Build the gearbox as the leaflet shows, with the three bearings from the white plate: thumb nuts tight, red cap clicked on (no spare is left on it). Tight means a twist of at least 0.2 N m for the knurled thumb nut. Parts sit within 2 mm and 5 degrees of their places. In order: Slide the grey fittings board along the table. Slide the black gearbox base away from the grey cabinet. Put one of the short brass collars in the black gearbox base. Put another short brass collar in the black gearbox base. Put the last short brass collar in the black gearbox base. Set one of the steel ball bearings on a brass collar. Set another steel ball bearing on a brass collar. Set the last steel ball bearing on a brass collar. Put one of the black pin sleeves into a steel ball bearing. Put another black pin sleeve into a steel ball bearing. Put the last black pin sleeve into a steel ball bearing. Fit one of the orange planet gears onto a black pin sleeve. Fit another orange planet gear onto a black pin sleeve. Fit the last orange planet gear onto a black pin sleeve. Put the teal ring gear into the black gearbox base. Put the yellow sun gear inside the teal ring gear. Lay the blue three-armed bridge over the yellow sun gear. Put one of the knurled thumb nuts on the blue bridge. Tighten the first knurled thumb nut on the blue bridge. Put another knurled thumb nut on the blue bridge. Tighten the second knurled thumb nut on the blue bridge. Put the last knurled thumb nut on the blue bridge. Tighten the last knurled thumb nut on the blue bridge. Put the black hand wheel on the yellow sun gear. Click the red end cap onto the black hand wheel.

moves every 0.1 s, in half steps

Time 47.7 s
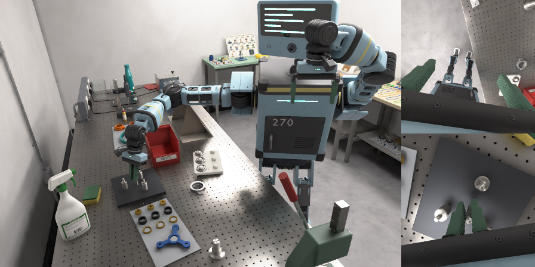C527 R413692520485596476416500554011e458623598 L584591472501600500402501518110e648572498

R559494517
R562494520
R566496519
R567494516e509490533
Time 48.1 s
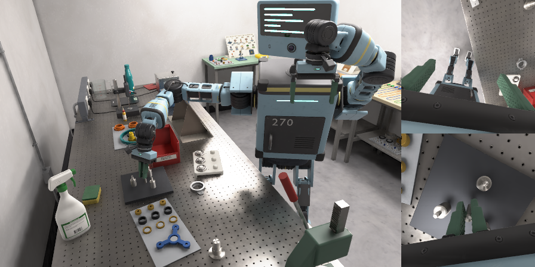C527 R423692524485596476416500554012e460619605 L584591473501600500402501518110e648572498

R566494519e509494531
R565494517
R562494514
R554494509
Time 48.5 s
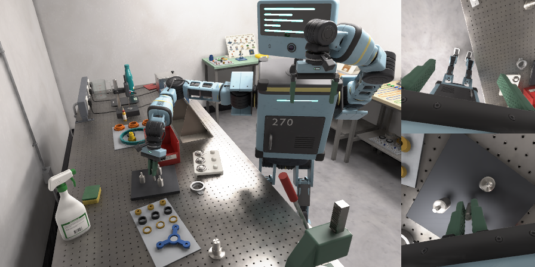C527 R433692528485596476416501554011e462617611 L584591473501600500402501518110e648571498

R538494506
hold
hold
hold
